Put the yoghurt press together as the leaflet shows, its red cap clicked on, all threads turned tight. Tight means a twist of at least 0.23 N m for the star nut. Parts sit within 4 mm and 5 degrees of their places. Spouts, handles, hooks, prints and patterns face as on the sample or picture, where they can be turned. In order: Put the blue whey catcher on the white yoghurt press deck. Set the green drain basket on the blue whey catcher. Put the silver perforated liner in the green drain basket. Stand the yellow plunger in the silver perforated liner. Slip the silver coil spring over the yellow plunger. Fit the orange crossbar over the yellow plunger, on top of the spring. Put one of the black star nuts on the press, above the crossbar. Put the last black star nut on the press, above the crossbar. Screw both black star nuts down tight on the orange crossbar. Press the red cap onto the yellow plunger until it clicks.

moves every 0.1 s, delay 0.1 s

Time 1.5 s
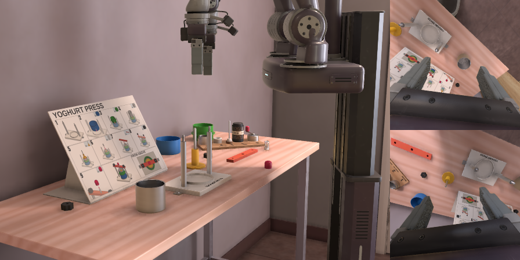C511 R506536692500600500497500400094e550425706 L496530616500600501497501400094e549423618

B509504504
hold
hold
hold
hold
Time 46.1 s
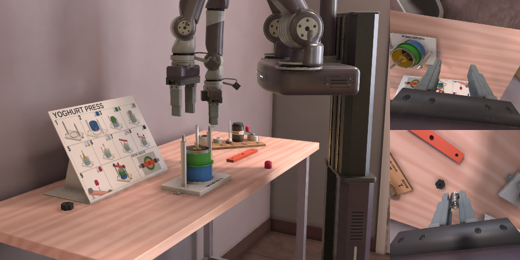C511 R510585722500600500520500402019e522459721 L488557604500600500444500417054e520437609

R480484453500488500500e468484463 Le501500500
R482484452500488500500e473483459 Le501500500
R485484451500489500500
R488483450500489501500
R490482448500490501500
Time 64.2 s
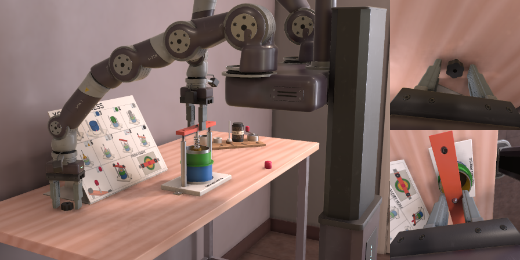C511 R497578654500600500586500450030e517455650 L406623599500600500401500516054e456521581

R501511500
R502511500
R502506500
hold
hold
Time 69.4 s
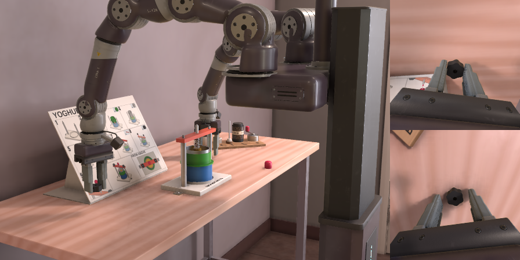C511 R508620742500600500596500471053e535514701 L427608593500600500430500429033e456487582

R501500499
R501499499
hold
R500499499500500500460
R500499499500500500460
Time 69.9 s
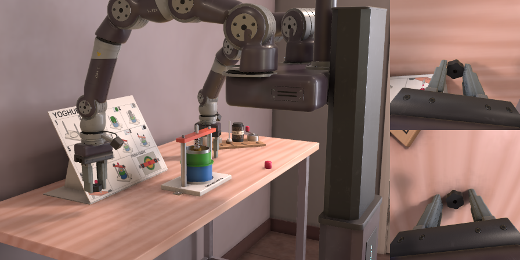C511 R508621742500600500596500471048e535514701 L427608593500600500430500429033e456487582

R501499499500500500460
R501498499501500500490
R501497499501500500490 L502498500
R501487497500499500490 L508493505500497500500
R501476494 L517487511500493500500
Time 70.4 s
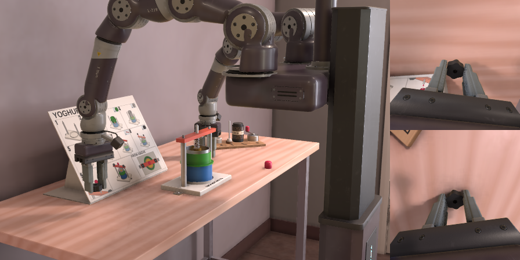C511 R508619741500600501596500471033e534511701 L429607594500600500431500428033e457486583

R500468482500494500500 L526481518500489500500
R501465467499488500500 L532477522501486500500
R501464460499485500500 L534476523501484499500
R500464458499483500500 L533476522500483499500
R500466459499481499500 L530477522500482499500
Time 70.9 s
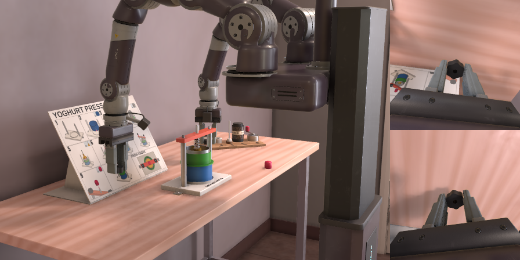C511 R508603727499600501599501489033e531490698 L443597604499600500450500413033e464475590

R500468461499481499500 L529478522501481499500
R500470463499481500500 L529479520501482499500
R500469464499481500500 L529479520500482499500
R500470464499481499500 L529479520500482499500
R500471464499481499500 L529479520500482500500
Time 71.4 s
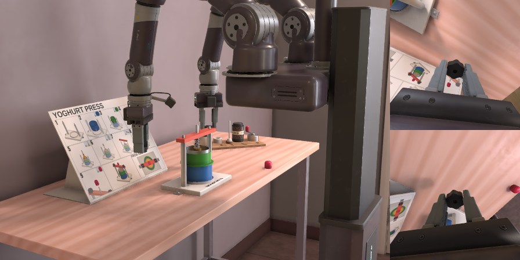C511 R508585705500600501596500528033e529465684 L460584617500600500486500401033e479461600

R500471464499481500500 L529479521500482500500
R500472464499481500500 L530479522501482499500
R501479462499481500500e496477478 L532482523501482499500e513492503
R500487460500481500500 L533486524500482499500
R499494461500483500500 L531493523500484500500
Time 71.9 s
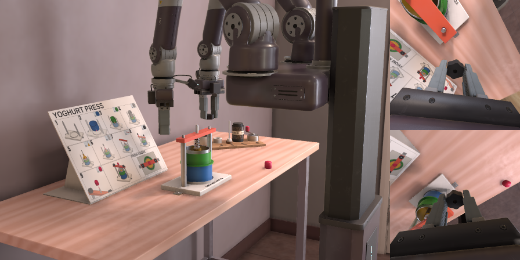C511 R508573685499600501580500560033e528451671 L477574630500600500520500402033e493452606

R500499463499486499500 L528499520501487500500
R500500471499490500500 L522500516501491499500
R500500479499493500500 L515500511501491499500
R500499488500494500500 L507500505500477500500
R500499495500494500500 L503500501500461500500
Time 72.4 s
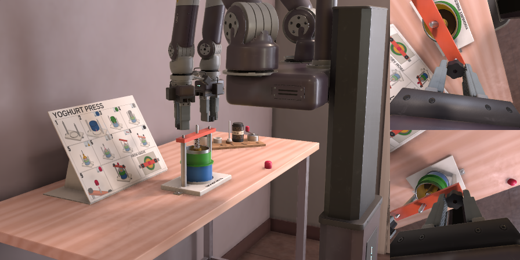C511 R508573672500600501568500574033e525449663 L487574638500600500548500412033e500453611

R500500499500496500500 L501500499501455500500
L500499499501453500500
R501499499 L500499499500454500500
L501499499500453500500
L501499499500453500500
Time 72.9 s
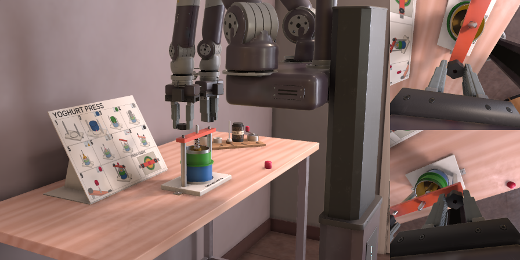C511 R508573672500600501565500576033e525449663 L487574638500600500598500481033e500453611

L501499499500456500500
L500499498500473500500
R500499499 L500499498500491500500
hold
L501500499500500500500
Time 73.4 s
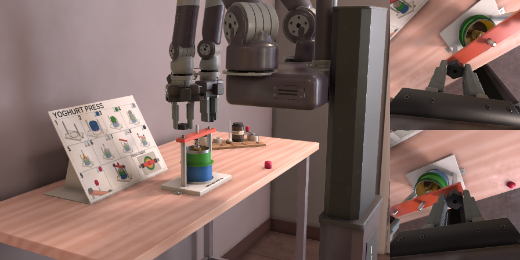C511 R508573672500600501565500576033e525450663 L487574638500600500597500523033e500453611

R501500499
R501504499 L501505499
R500508499 L502510498
R500509499 L502510498
R500507499 L501507499
R501506499 L500506499
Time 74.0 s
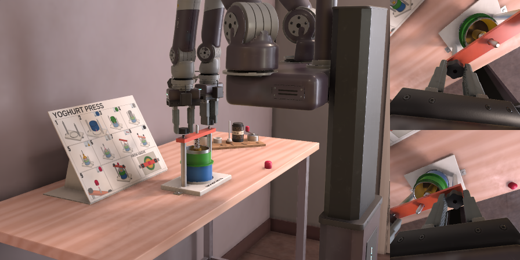C511 R507577672500600500565500576033e523453664 L487578637500600500597500523033e500456613

R501505498 L500505499
hold
hold
R500501499500521500500 L501501500501521500500
R500501499500543500500 L501501500501543500500
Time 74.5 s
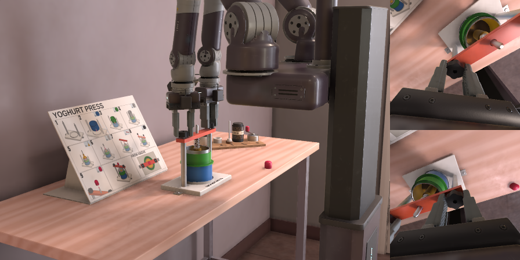C511 R508578672500600501565500576033e523454664 L487580637500600500597500523033e499457613

R500501499500551500500 L501501500500551500500
R500501499500552501500 L501501500500552500500
R500501499500552501500 L501501500501552500500
R500501499500552500500 L501501500501552500500
R500501499500553501500 L501501500501553500500
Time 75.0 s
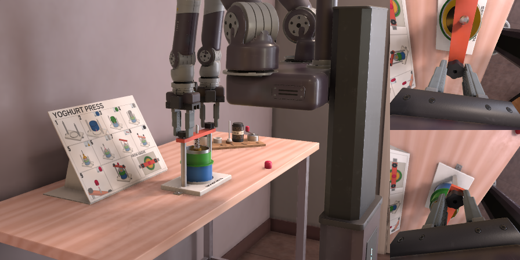C511 R508578672500600500600500497033e523454664 L487580637500600500579500439033e499458613

R500501499500551501500 L501501500501552500500
R500501499500552501500 L501501500501552500500
R500501499500552501500 L501501500501551500500
R500501499500551501500 L501501500501551500500
R500501499500551501500 L501501500500552500500
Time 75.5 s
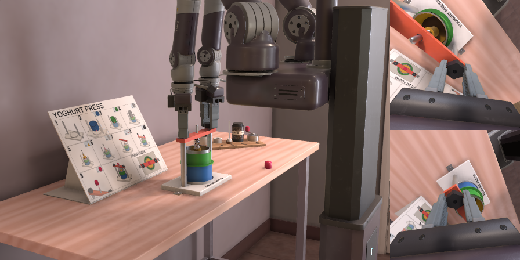C511 R508578672500600500545500410033e523454664 L487580637500600500484500401033e499458613

R500501499500552500500 L501501500500552500500
R500501499500552500500 L501501500501552500500
R500501499500552501500 L501501500501552500500
R500501499500552500500 L501501499500552500500
R500501499500552500500 L501501499500552500500
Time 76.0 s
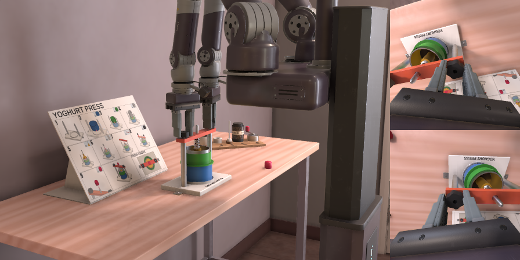C511 R508578672500600500451500413033e523454664 L487580637500600500409500458033e499458613

R500501499501552500500 L501501499500552500500
R500501499500551500500 L501501499500551500500
R500501499500552500500 L501501499500552500500
R500501499501551500500 L501501499500551500500
R500501499500551500500 L501501499500552500500
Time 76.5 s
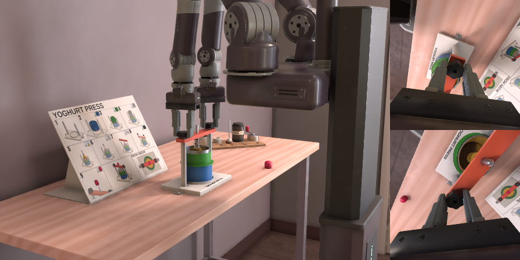C511 R508578672500600500400500492033e522454665 L487580637500600500415500552033e500458613

R500501499500552500500e502502498 L501501499500552500500e500501501
R500501499500551500500 L501501499500551500500
R500501499500552500500 L501501500500552500500
R500501499500552500500 L500501500500552500500
R500501499500552500500 L500501500500552500500
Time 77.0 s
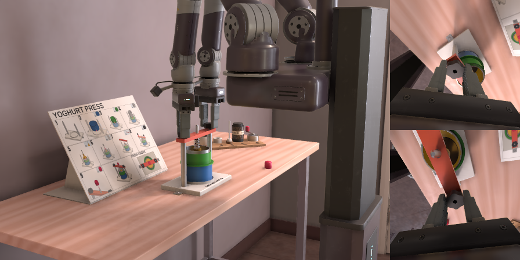C511 R508578672500600500437500578033e523454664 L487580637500600500496500600033e499458613

R500501499500552500500 L500501500500552500500
R500501499500553500500 L500501500501553500500
R500501499500548500500 L500501500501548500500
R500501499500530500500 L501501500500530500500
R500501499500511500511 L501501500500511500511
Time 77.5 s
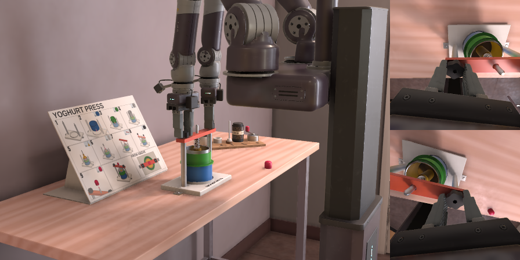C511 R508578672500600500523500597033e523454664 L487580637500600500576500565033e499458613

hold
hold
L501499499
R502498498500496500500 L501498498501497500500
R501498498500477500500 L501499498501477500500
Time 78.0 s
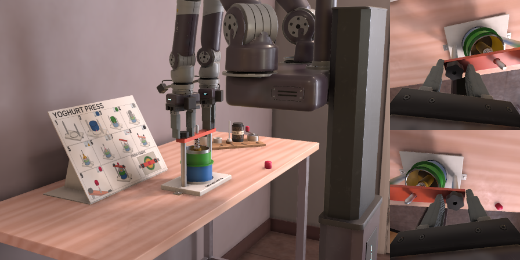C511 R507579672500600500527500596044e522455664 L487581637500600500579500562044e500458613

R501499499500456500500 L500499499500456500500
R500500499500447500500 L500499499500447500500
R500499499500446500500 L500499500500446500500
R501499499500446500500 L501499499500446500500
R501499499500446500500 L501499499500446500500
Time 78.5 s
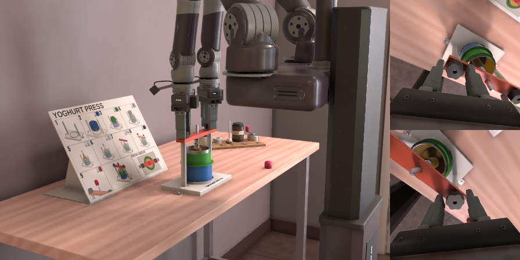C511 R507579672500600500444500583044e522454664 L487580637500600501504499600044e500458612

R501499499500446500500 L501499499500446500500
R501499499500445500500 L500500499500445500500
R501499499500446500500 L500500499500446500500
R501499499500445500500 L501499499500445499500
R500499499500445500500 L501499499500445499500
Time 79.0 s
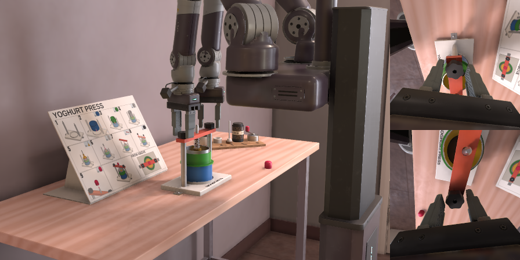C511 R508579672500600500400500494044e522454665 L487580637500600500416500554044e500458612

R501500499500446500500 L501499498500445500500
R501500499500446500500 L501499498500446500500
R501499499500445500500 L501499499500445500500
R501499499500445500500 L500499499500445500500
R500499499500445500500 L500500499500445500500
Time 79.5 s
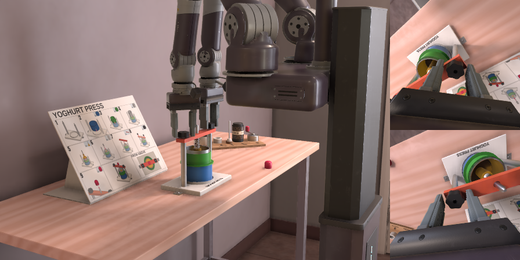C511 R508579672500600500455500411044e522454665 L487580637500600500411500454044e500458612

R500499499500445500500e502501498 L501500499500446500500e496499504
R501499499501445500500 L501499499501446500500
R501499499501445500500 L501499499501445500500
R500499499500446500500 L501499499500446499500
R500499499500446500500 L500499499500446500500
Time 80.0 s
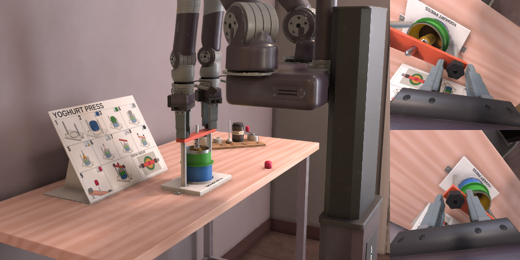C511 R508579672500600500555500417044e522454665 L488580637500600500495500400044e499458613

R501500499500446500500 L500500499500445500500
R501499499500446500500 L501500499501446500500
R501499499500446500500e503501498 L501499499500446500500e500500501
R501499498500445500500 L501499499500445500500
R500499498500445500500 L501499499500445500500
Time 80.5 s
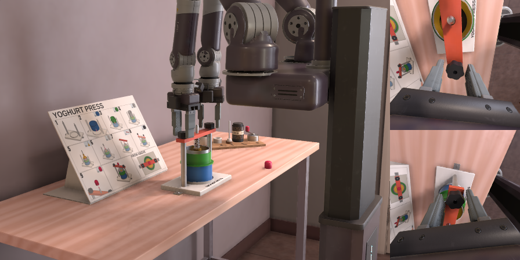C511 R508579672500600500600500506044e523454664 L487580637500600500584500445044e499458613

R500499499500446500500 L500499499500446500500
R501499499500449500500 L500500499500449500500
R501499499500468501500 L500500498500468500500
L501499498
hold
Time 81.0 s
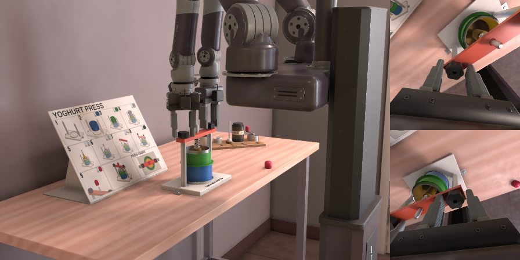C511 R508579672500600500565500576044e522454664 L487580637500600500597500522044e499458613

L501499499
R500499499500500500460 L500499499501500500460
R500499499500500500460 L500499499501500500460
R500500499500500500466 L501500499500500500461
L501500499
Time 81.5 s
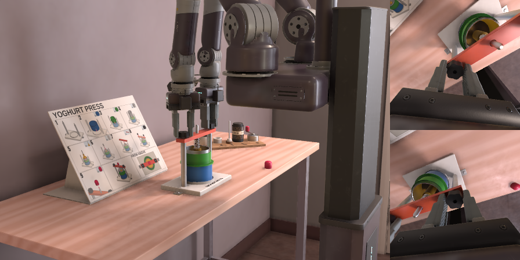C511 R508579672500600500565500576033e523454665 L487580637500600501597499522033e499458613

R500500499501504500500
R500500499500522500500
R500500499500541500500 L501500499500504500500
R500500499500550500500 L501500499500523501500
R500500499500551500500 L501500499500544501500
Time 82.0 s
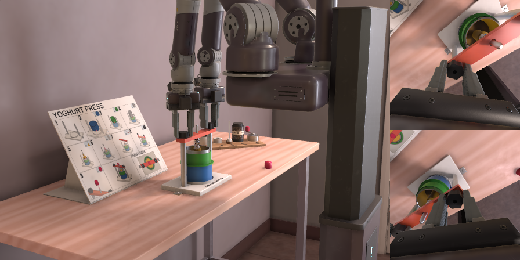C511 R508579672500600500586500551033e522454665 L487580637500600501598499520033e499458613

R500500499500552500500 L501500499500554501500
R500500499500551500500 L501500499500554501500
R500500499500551500500 L501500499500554501500
R500500499500552500500 L500500499500555501500
R500500499500552500500 L500500499500555501500
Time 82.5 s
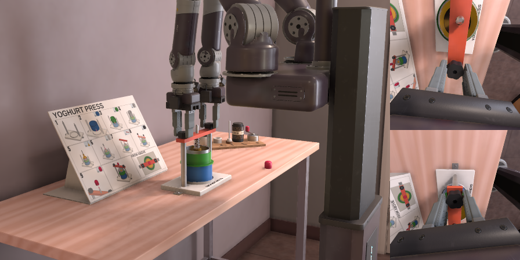C511 R508579672500600500586500449033e522454665 L487580637501600500566500425033e499458613

R500500499500551500500 L500500499501555501500
R500500499500551500500 L500500499501555501500
R500500499500551500500 L500500500501554501500
R500500499500551500500 L500500500501554500500
R500500499500551500500 L500500500501555500500
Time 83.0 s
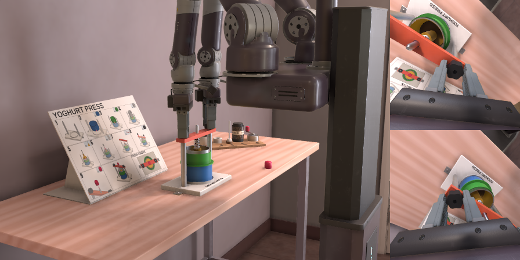C511 R508579672500600500516500401033e522454665 L488580637500600500478500402033e499458613

R500500499500551500500 L500500500501555500500
R500500499500551500500 L500500500501554500500
R500500499500551500500 L500500500501555500500
R500500499500551501500 L501500500501555500500
R500500499500551501500 L501500500501555500500
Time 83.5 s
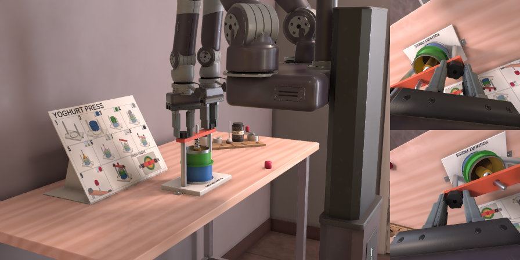C511 R508579672500600500421500439033e522454665 L487580637500600500402500481033e499458613

R500500499500551500500 L501500500501554500500
R500500499500552500500 L501500500501555500500
R500500499500551501500 L501500500500555500500
R500500499500551501500 L501500500500554500500
R500500499500552500500 L501500500500555499500
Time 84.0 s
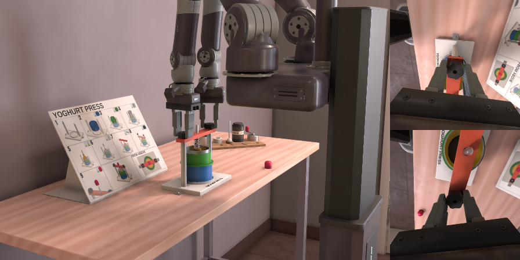C511 R508579672500600500405500532033e522454665 L487580637500600500434500575033e500458613

R500500499500551500500 L501500500500555500500
R500500499500551500500 L501500500500554500500
R500500499500551500500 L501500500500554500500
R500500499501551500500 L501500500500554500500
R500500499501552500500 L501500500500555500500
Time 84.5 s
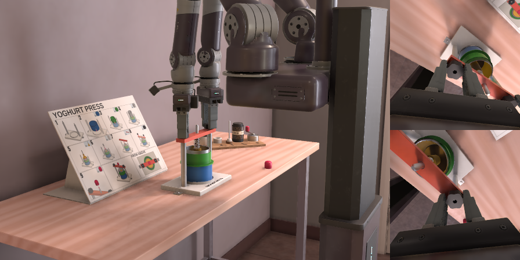C511 R508579672500600500473500596033e521454665 L487580637500600501531500595033e499458613

R500500499500548500500 L501500499500551500500
R500500499500529500500 L501500499500531500500
R500500499501510500511 L501500499500511500511
hold
R500499499500500500500 L501499499500500500500
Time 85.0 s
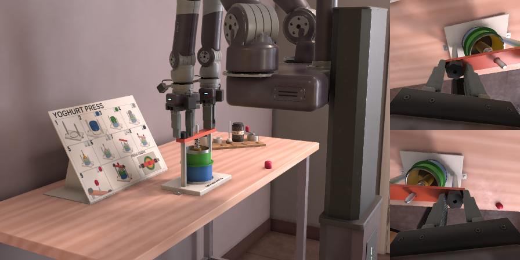C511 R508579672500600500528500596035e521454665 L487580637500600500579499561044e499458613

R501499499
R501499499500496500500 L501499499500496500500
R501499499500476500500 L501499499500477500500
R501499499500456500500 L500499499500456500500
R501499499500447500500 L500499499500446500500
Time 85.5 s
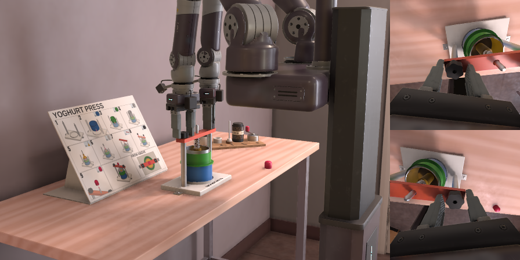C511 R507579672500600500504500600044e521454665 L487580637500600500562499578044e499458613

R501499499500446500500 L501500499500445500500
R501499499500446500500 L501500499500446500500
R501499498500445500500 L500499499500445500500
R500500498500446500500 L500499499500446500500
R500500499500446500500 L501499499500446500500
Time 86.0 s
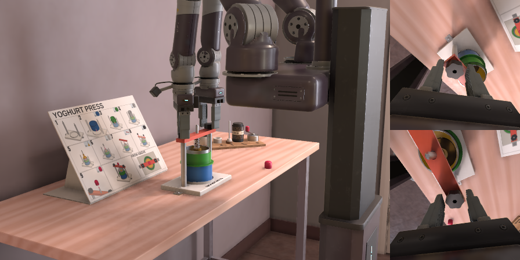C511 R508579672500600500416500554044e521454665 L487580637500600500464500593044e500458613

R501499499500445500500 L501499499500445500500
R501499499500446500500 L501499499500446500500
R501499499500445500500 L500499499500445500500
R500499499500445500500 L500499499500446500500
R500499499500445500500 L501500499500446500500
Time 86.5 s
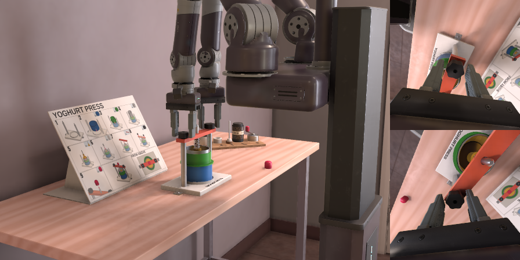C511 R508579672500600500411500454044e520454665 L487580637500600500401500515044e500458613

R500499499500446500500 L501500499500446500500
R501500499500446500500 L501499499501445499500
R501500499500446500500 L501499499501446500500
R501499499500445500500 L500499498500445500500
R500499499500445500500 L500499499500445499500
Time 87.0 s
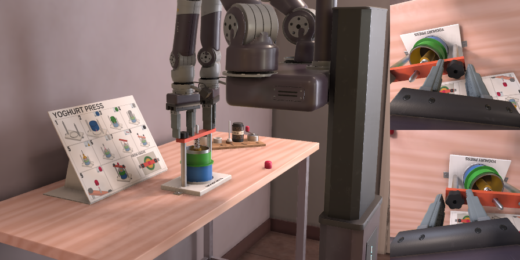C511 R508579672500600501495501400044e518454666 L487580637500600500437500423044e500458613

R500499499499446500500 L501499499500445500500
R500499499499446500500 L501500499500445500500
R500499499499446500500 L501500499501446500500
R501499499500446500500 L501499499500446500500
R501499499500446500500e500500500 L501499498500445500500
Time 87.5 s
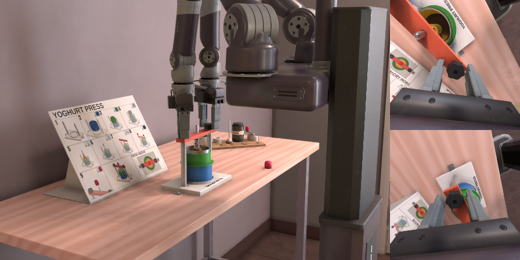C511 R508579672500600501584500446044e517453667 L487581637500600500536500407044e500458613

R501499499500447500500e500500500 L500499498500446500500
R500499499500446499500e500500500 L500499499500446500500
R500499499500446499500 L501499499501445500500
R500499499500446500500e501500499 L501500499501445500500
R501499499499449500500 L500500499500449500500
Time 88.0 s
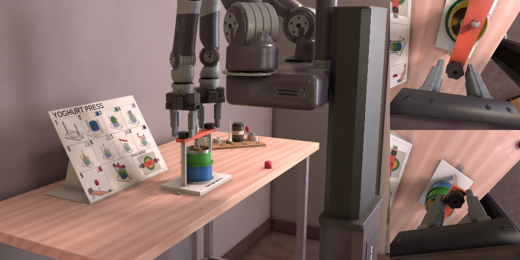C511 R508579672500600501590499544044e517453667 L487580637500600500599500483044e500458613

R501499499500468500500e501500500 L500499499500469500500
Re521505491 L501499499500489500500
Re520505491
R501500499500500500500e520505491
R501499499
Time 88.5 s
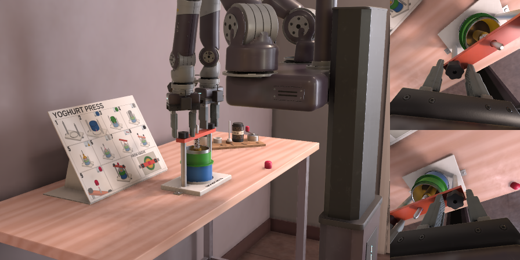C511 R508579672500600501566499575044e517453667 L487580637500600500597500522044e500458613

hold
R501500499500501500460 L501499499500500500460
R501500498500501500460 L501499499500500500460
R501500498500500500467 L500499499500500500460
L501499498500501500490
R501499499500502500500 L501499498500503500490
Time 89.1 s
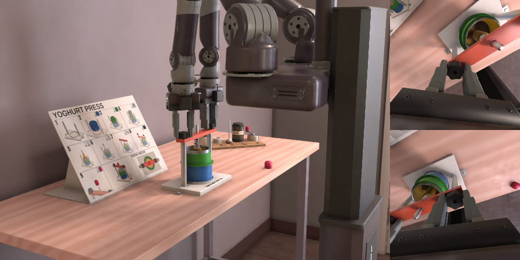C511 R508579672500600501567499575033e517453667 L487580637500600500597500522033e500458613

R501499499501514500500 L501499498500513500490
R501499499501526501500 L501499498500525500500
R501499499501530501500 L501499498500530500500
R501500499501537501500 L501499498500537500500
R501500499501546501500 L501499498500546500500
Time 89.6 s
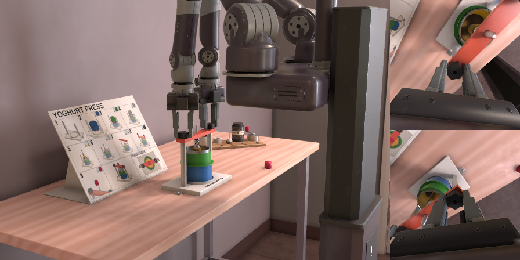C511 R508579672500600501590499544033e517453667 L487580637500600500599500483033e500458613

R501500499502552501500 L501499498500552500500
R501500499502554501500 L500499499500554500500
R501500499502554501500 L500499499500554500500
R501500499502554501500 L500499499500555501500
R500500499502554501500 L500499499501555500500
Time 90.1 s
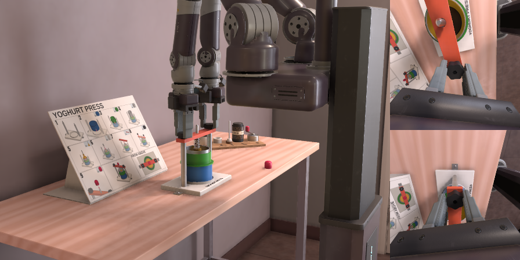C511 R508579672501600500590500457033e518453667 L488581637500600500548500413033e500458613

R500500499502554501500 L500499499501555500500
R500500499502554501500 L499499500501554501500
R500500500502555501500 L499499500501555500500
R500499500502554501500 L500499500501555500500
R500499500501554500500 L500499500501555500500
